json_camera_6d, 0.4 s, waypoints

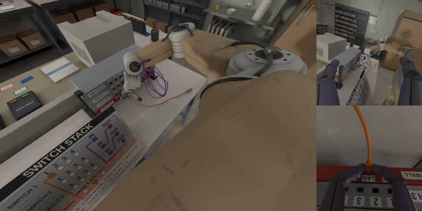R -192 -61 690, -35 21 91, -67 62 -40, 8, tips 0 -14 145, 0 11 144. L -346 62 64, 47 -69 55, 85 20 -49, 126, tips 0 75 146, 0 -74 147. Base. Head -50 56. Camera 1414, 0 -56 -83
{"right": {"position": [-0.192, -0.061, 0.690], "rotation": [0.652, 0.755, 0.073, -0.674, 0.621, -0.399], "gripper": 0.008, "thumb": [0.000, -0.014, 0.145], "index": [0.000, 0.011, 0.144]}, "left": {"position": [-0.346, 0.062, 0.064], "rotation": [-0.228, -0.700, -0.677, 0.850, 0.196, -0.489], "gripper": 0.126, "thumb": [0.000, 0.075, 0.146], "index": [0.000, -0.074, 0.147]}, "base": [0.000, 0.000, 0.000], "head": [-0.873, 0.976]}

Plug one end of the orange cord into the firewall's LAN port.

{"right": {"position": [-0.201, -0.065, 0.695], "rotation": [0.651, 0.755, 0.074, -0.675, 0.621, -0.399], "gripper": 0.000, "thumb": [0.000, 0.007, 0.134], "index": [0.000, -0.017, 0.128]}, "left": {"position": [-0.346, 0.062, 0.064], "rotation": [-0.227, -0.699, -0.678, 0.850, 0.197, -0.488], "gripper": 0.126, "thumb": [0.000, 0.075, 0.146], "index": [0.000, -0.074, 0.147]}, "base": [0.001, 0.000, 0.000], "head": [-0.873, 0.976]}
